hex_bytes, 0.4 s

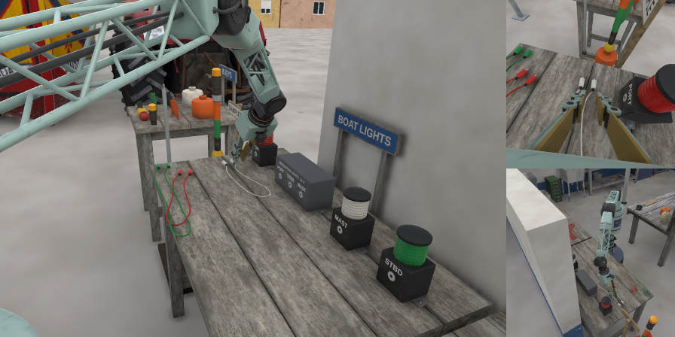R -38 538 1291, -30 82 49, 86 0 52, 26. Camera 599, 1 42 91, 100 -3 0

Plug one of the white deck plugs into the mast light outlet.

86881B866800800800DA0
